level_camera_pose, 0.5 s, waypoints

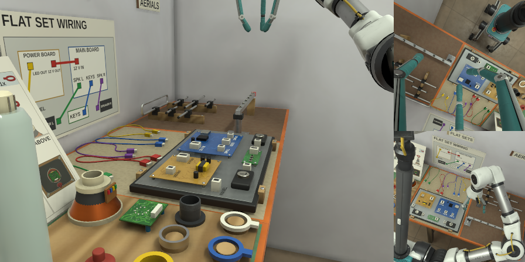R 167 -29 908, 0 100 0, -33 0 -94, 85, tips 0 -96 200, 22 13 202, -22 13 202. Base. Camera 1042, 0 29 96, 100 -1 0
R542493477500600500467500406085t500500500i500500500m500500500 B500500500

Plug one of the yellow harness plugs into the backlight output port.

R542493476500600500467500406078i495497497m505497497
